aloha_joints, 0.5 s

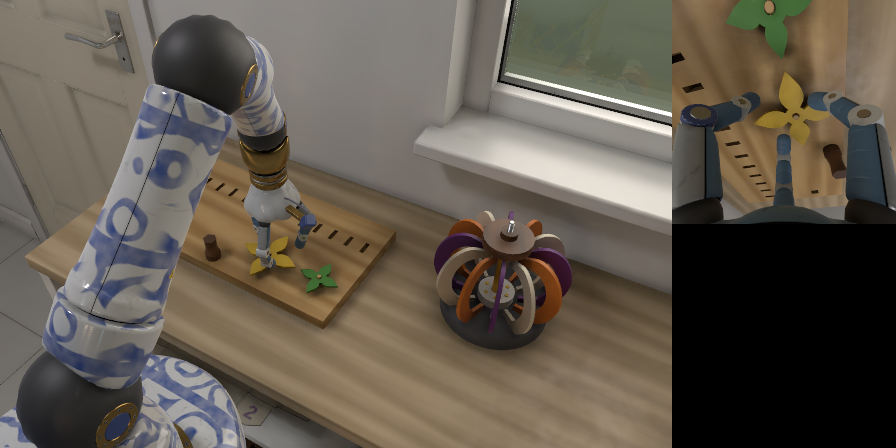R joints 4 40 24 104 -24 40 -102, 512 111 56, 1 0 -100, -70 71 -1, 58, tips 0 -37 147, 32 19 147, -32 18 146. Torso joints 572. Base. Camera -85 -388 816, 62 39 -68, 52 -86 -2
[0.077, 0.691, 0.415, 1.822, -0.416, 0.704, -1.777, 0.41, 0.000, -0.037, 0.147, 0.032, 0.019, 0.147, -0.032, 0.018, 0.146, 0.572, 0.000, 0.000, 0.000]

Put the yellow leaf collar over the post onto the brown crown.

[0.065, 0.719, 0.400, 1.825, -0.433, 0.671, -1.763, 0.41, 0.000, -0.037, 0.147, 0.033, 0.019, 0.147, -0.032, 0.018, 0.146, 0.572, 0.000, 0.000, 0.000]
